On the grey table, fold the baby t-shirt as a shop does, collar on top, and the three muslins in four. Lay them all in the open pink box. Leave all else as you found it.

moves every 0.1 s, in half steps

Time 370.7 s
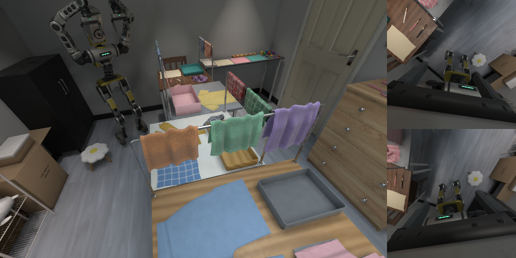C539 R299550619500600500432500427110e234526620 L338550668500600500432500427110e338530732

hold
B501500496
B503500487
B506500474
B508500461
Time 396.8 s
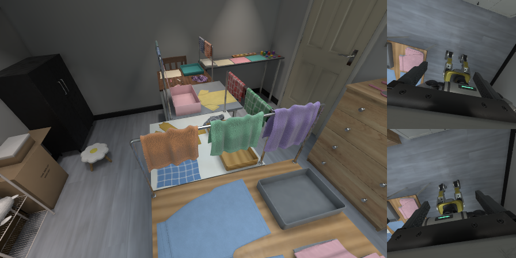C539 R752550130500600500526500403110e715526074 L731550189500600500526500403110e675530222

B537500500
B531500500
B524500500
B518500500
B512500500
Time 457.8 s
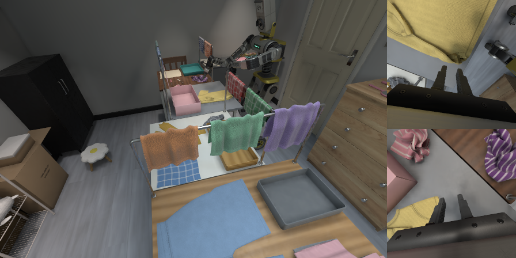C539 R516672670462591514534500594029e587647708 L577676607491597477594516529024e603602557

L501486476530498499500
L501486471530498497500
L500488469529498497500
L501492467528496498500
L500494469526496497500
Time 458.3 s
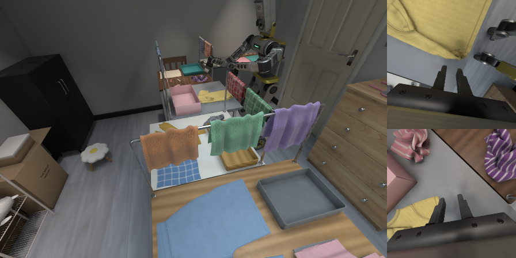C539 R516672670462591514534500594029e587647708 L577673599492600504594506534024e619601540

L500494473521498497500
L500496478517498497500
L499498484512498499500
L500500491507498499500
hold
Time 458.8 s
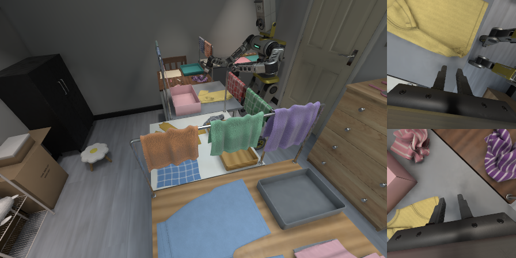C539 R516672670462591514534500594029e587647708 L577672595493598516593500536024e628602534

hold
hold
L500500500500498500500
L502500501500494500500
L503502504498488499500
L504504504496482498500
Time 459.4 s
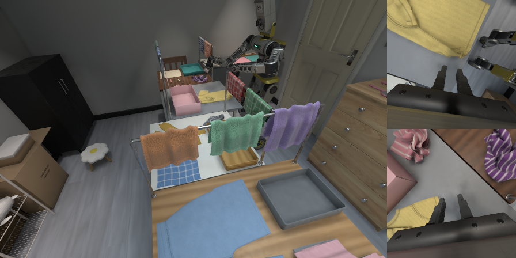C539 R516672670462591514534500594029e587647708 L577672595493599516591500541024e628602534

L505506507496476498500
L506506510496472498500
L506510510495470497500
L508512511496468496500
L508512511496468496500
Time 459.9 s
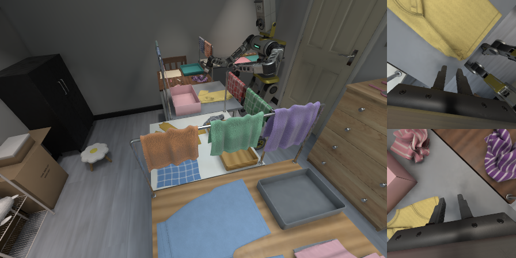C539 R516672670462591514534500594029e587647708 L579675597492599509577500564024e625604536

L506512510497468496500
L508514511497466496500
L507516513497466496500
L507516513497468496500
L506516510497468496500
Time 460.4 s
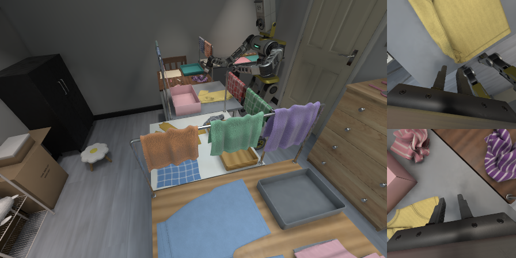C539 R516672670462591514534500594029e587647708 L581679601493600504553500585024e622607539

L506518510497468496500
L506518510497468496500
L508520511498468495500e487510513
L508524511500466496500e489512512
L507526513499468497500e493518510
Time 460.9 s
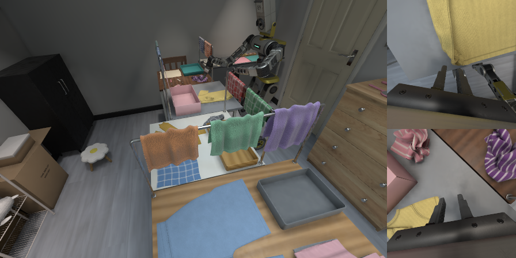C539 R516672670462591514534500594029e587647708 L583684604497600501524500597024e618611542

L505526512499470497500e492518512
L504522509500476496500
L505518507499480497500
L504512504501486498500
L501506503501492498500
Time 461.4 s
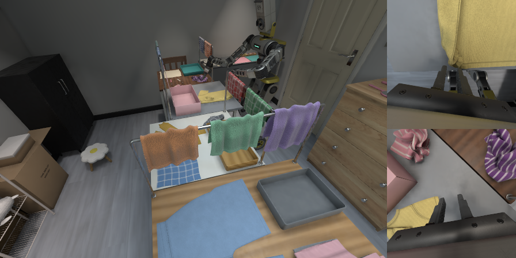C539 R516672670462591514534500594029e587647708 L585690606499600500502500600024e617615544

hold
hold
hold
L500506500
L500514500
L501518498
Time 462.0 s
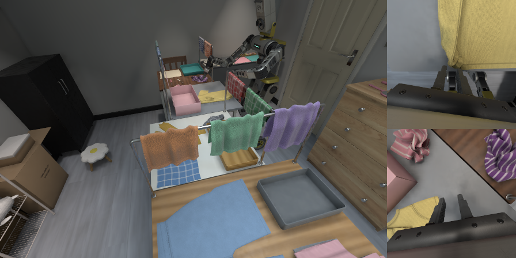C539 R516672670462591514534500594029e587647708 L584692606500600500501500600024e617616545

L501518498
L502516501
L502514501
L500508500
hold
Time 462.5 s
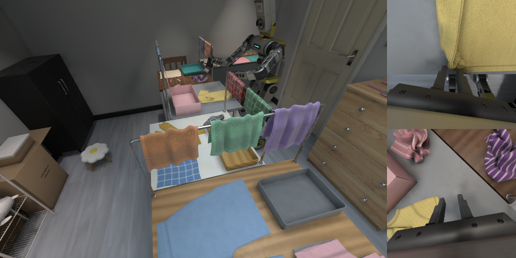C539 R516672670462591514534500594029e587647708 L585696606500600500501500600024e617618545

hold
L500500500499500502497
hold
L501500498500500500497
hold
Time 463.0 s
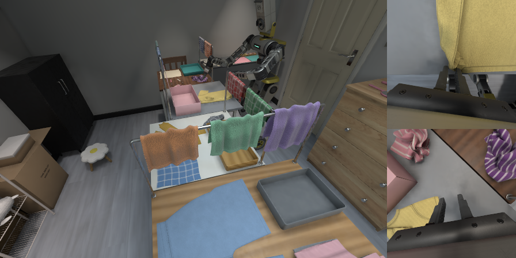C539 R516672670462591514534500594029e587647708 L585696606499600500501500600018e617618545

L500500500500500500497
hold
L500500500500500500497
hold
L500500500500500500497
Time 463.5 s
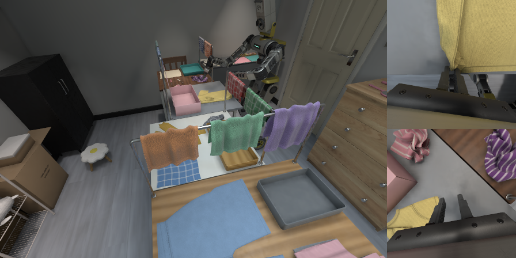C539 R516672670462591514534500594029e587647708 L585696606499600500501500600012e617618545

hold
L500500500500500500497
hold
hold
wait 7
L501496498500500500497
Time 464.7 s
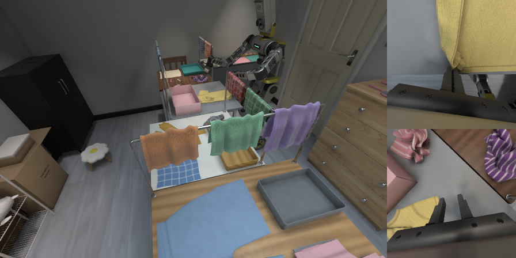C539 R516672670462591514534500594029e587647708 L585696606499600500501500600002e617618545

L500492496
L502486492
L505480489500500500504
L505478487
L504478484
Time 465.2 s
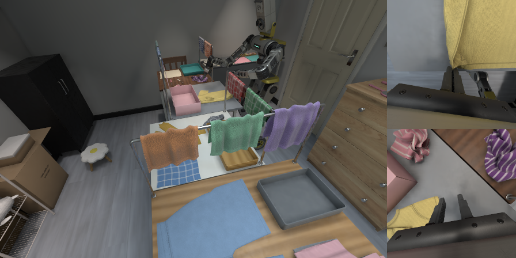C539 R516672670462591514534500594029e587647708 L586691603499600500501500600002e619615543

L505480485
L506482483
L505482480
L506484479
L506486479
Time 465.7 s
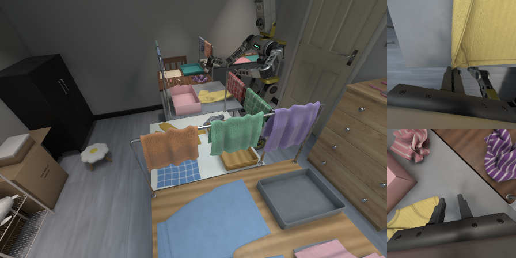C539 R516672670462591514534500594029e587647708 L587686598499600500501500600002e623612538

L506488479
L505492482
L501496489
L500498496
hold
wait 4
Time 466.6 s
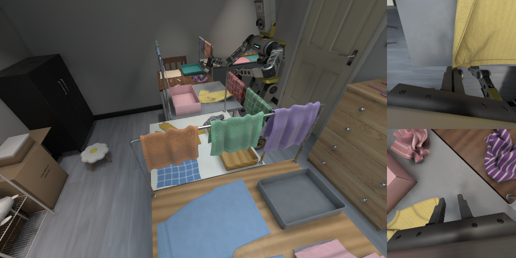C539 R516672670462591514534500594029e587647708 L588684594499600500501500600002e627610536

L500504500
L500508500
L500512500500498500500
L502516501
L501520503500498500500e493502505
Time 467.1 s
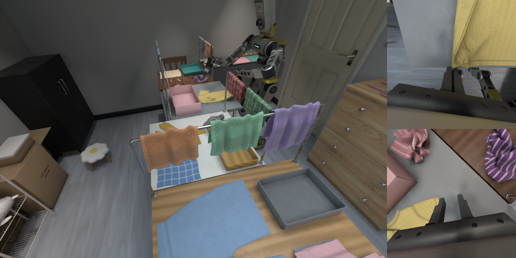C539 R516672670462591514534500594029e587647708 L588688595499600500500500600002e626612536

L500520504500496500500
L498512508497494501500
L498506513495494502500
L497500519486494502500
L496498525478494504500
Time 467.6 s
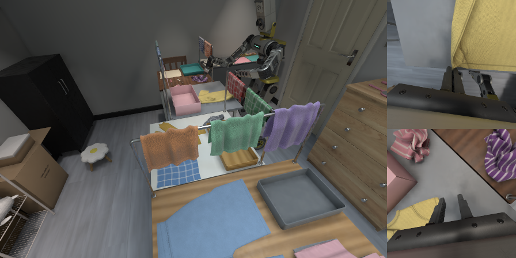C539 R516672670462591514534500594029e587647708 L588690598498600492495508600002e622613540

L494496529475492505500
L495498527473494504500
L496500525474496503500
L497504523476496503500
L497508523475496501500
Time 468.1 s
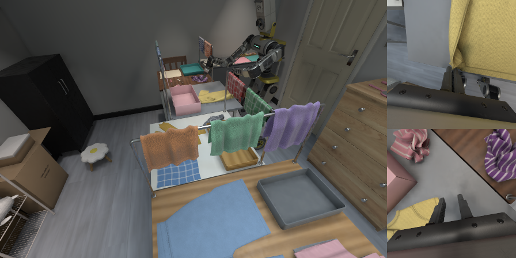C539 R516672670462591514534500594029e587647708 L587690605496595468489531594002e608617554

L497510523475496501500
L498510521476494499500
L497512519476494499500e470510563
L495512518476496499500e470502568
L495510518479496498500e474496565
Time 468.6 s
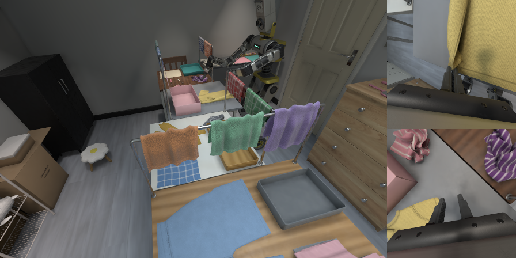C539 R516672670462591514534500594029e587647708 L586693611499585447485553584002e599620572

L497510514481496497500e480496557
L499510511486498497500e486498545
L499508506491498500500e490494529
L498504504496498500500e493494519
Le497498510
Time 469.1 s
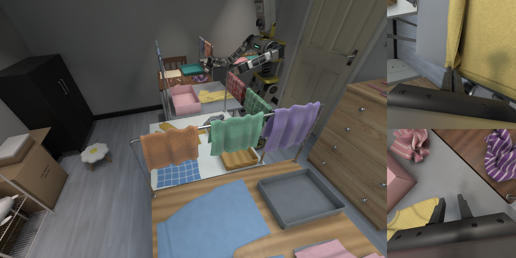C539 R516672670462591514534500594029e587647708 L585695613501579438484561578002e595619583

L500500500498500499500
hold
hold
hold
L500498504502500501520
L498496508
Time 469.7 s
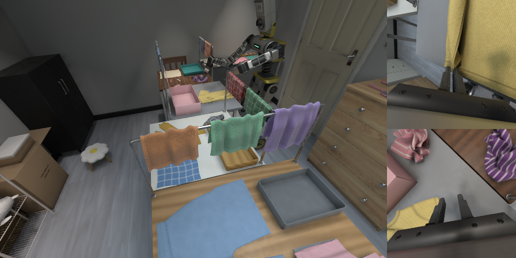C539 R516672670462591514534500594029e587647708 L585695614501579438484561578022e595619584

L496494512504500502500
L496490516506500501500
L495482518509502505500
L495476515512504506500
L494474508514504507500
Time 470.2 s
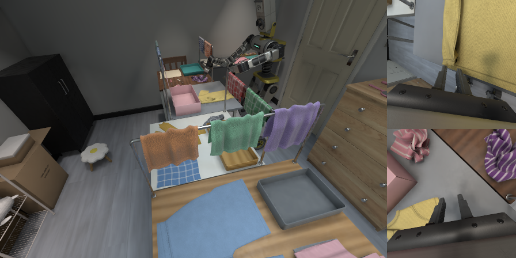C539 R516672670462591514534500594029e587647708 L584690618497584445483554583022e594617583

L493476501514504507500
L494476499516504508500
L490476497516506508500
L488476494516506508500
L486476493518506509500e509472460
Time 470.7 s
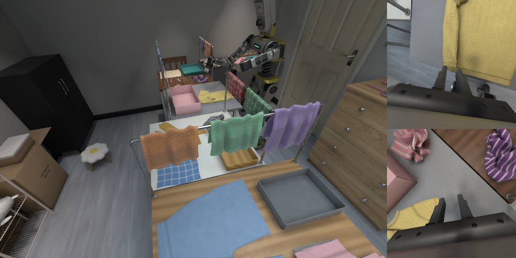C539 R516672670462591514534500594029e587647708 L581683617487590459484539591022e596611573

L485476490518508509500
L483478485518508509500
L483480485518508509500
L485482486516508508500
L488488487511506505500
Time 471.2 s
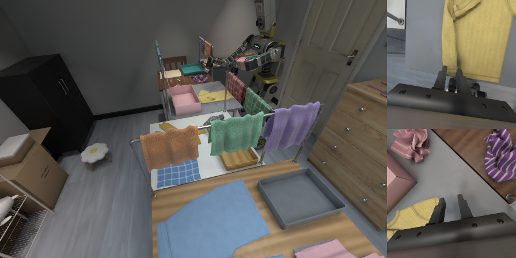C539 R516672670462591514534500594029e587647708 L577678613477594476489522597022e601605560

L493494492505502503500
hold
L498498499502500501500
hold
hold
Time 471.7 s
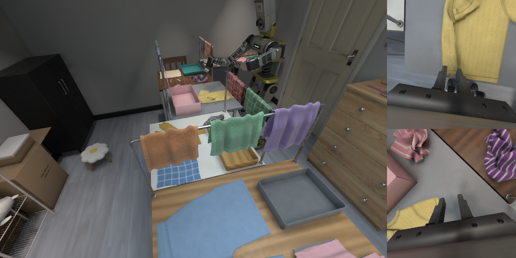C539 R516672670462591514534500594029e587647708 L576677612476594478489520597022e603604557

R504500502500500500490 L497500496500502500506
R508500502500498500500 L493498492501502503500
R516500504500496500500 L484494487503504504500
R523500503500496500500 L477492484504508504500
R531502505501494498500 L466488478507510508500
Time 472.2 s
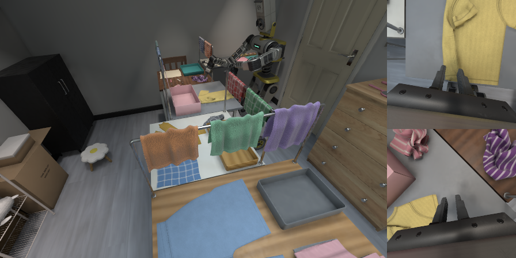C539 R521672671461591513531500595019e589649710 L572676609472594482493517598028e605603554

R538502504499492497500e514512525 L460486477509510509500
R546502503499490497500 L453486478509512509500
R549502505499490497500 L446488482509514509500
R553504502500488496500 L444490483510514507500e516490481
R551506501500488496500 L445492485510514507500e510488489
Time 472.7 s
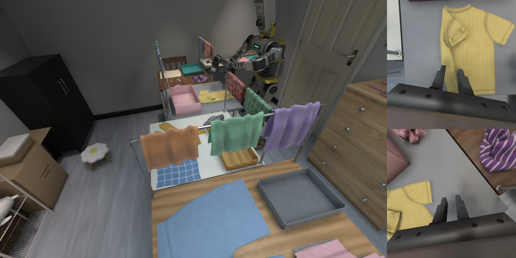C539 R534673672463592508521499598019e595653717 L558672603463593494504508600028e611601547

R550506498499488497500 L446498495508512506500e500496500
R551506497499486497500 L448502505506512505500e495506506
R549506496500486496500 L446504518505512503500e485510517
R546506494500488496500 L445506528505510503500e474506529
R544508493500488496500 L446508540505510503500
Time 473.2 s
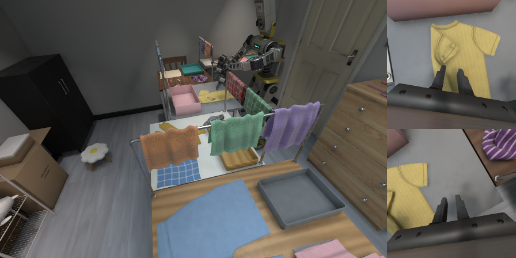C539 R547674671465594503509500600019e601657722 L543673607460591504515503599028e608601550

R545508491500486496500 L447508547505510503500
R547510486500484496500 L449512553504510502500
R547512481500484496500 L451512553504508502500
R548516477500484496500 L456514552501506503500
R545518473500484496500 L461514550501506503500
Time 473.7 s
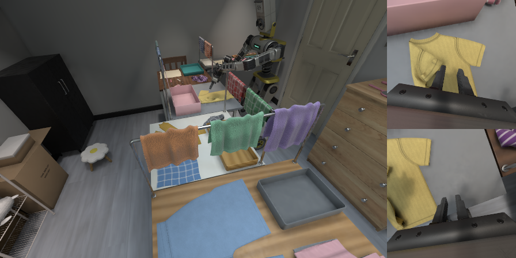C539 R561678666468595499493499600019e607660723 L529677622459591509523500597028e599606564

R542520470500486496500 L465516547501506503500
R539520468500486496500 L468518546501504503500
R534522468500488496500 L469524547502504501500e483516556
R529526470500490496500 L469528547502504501500e485516560
R523528469500490496500 L472530546499504502500
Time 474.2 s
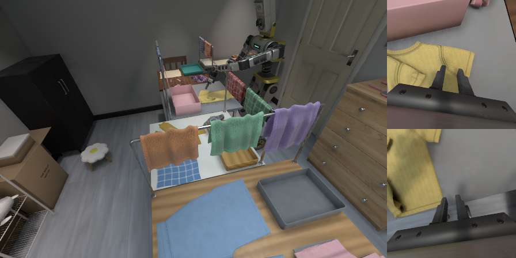C539 R570684658473596495482500598019e611662720 L520683635458590512527499596028e594611580

R519530471500492496500 L476532548
R515530474502494496500 L479528546501502503500
R512528477502496496500 L485526539
R508524479 L489522530
R505520485499498497500 L492516525
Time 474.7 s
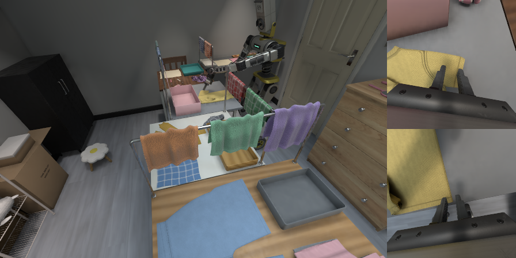C539 R574692651476597495478499597019e612664716 L515691645458590513528500596028e593617596

R503514490 L494512517
R501508494 L495508509
hold
hold
hold
R500504500 L500504500
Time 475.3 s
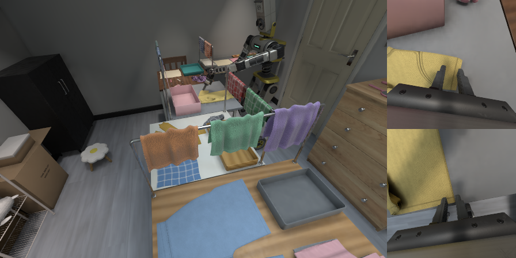C539 R574693650476597495477500597019e613664716 L515692647457590513528500596028e593619600

R503508499 L499510502
R503514499 L500514504
R503516499 L499516506
R504518500 L498520504
R504518500 L500520504
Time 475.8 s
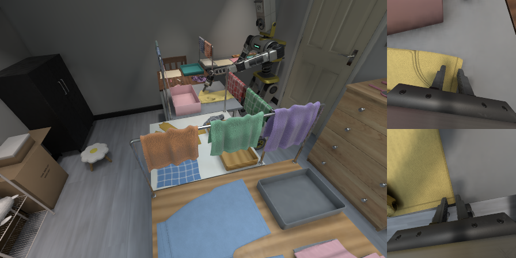C539 R575698650477597495477500597019e614665716 L515697648458590513528500596028e594622604

R503514499 L500514504
R500510500 L499510502
L499506502
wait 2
L500504500
hold
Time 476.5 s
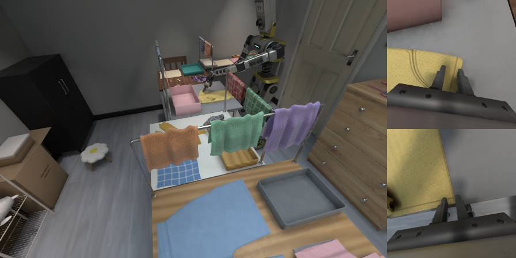C539 R575699650476597495477500597019e615665717 L514698649457590513528500596028e595623607

R500506500500500500497 L500504500500500500497
R502506496 L499504497
R502504496503500499497 L497504492
R501506494 L496504489500500500508
R501506494500500500497 L496504489
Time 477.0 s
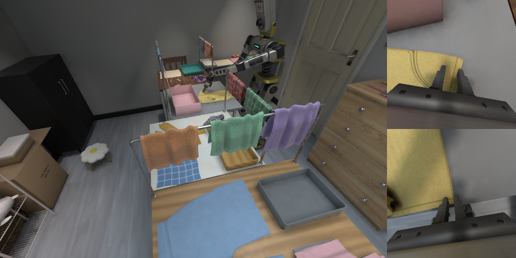C539 R575699649476597495477499597013e615665716 L514698648457589513528500596028e595623606

R504504493 L496504489
R503506495501500498497 L498504490498500499497
hold
R501506498500500500497 L498504495498500499497
L500504496
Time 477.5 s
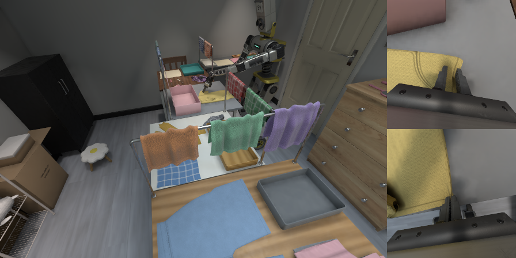C539 R575699648476597495477499597002e615665715 L514698647457589513529500596020e595623605

L501504498501500498497
hold
L501504498500500500497
R500506500501500498508
L499504497500500500497
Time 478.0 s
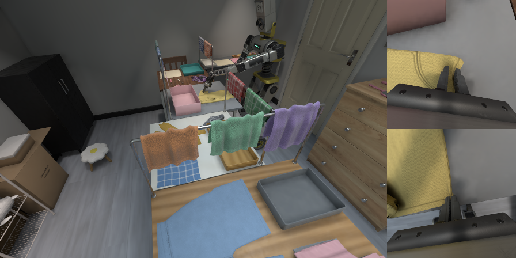C539 R575699648476597495477499597002e615665715 L514698646457589513529500596015e595623605

hold
L501504498498500499497
hold
L499504497500500500497
hold
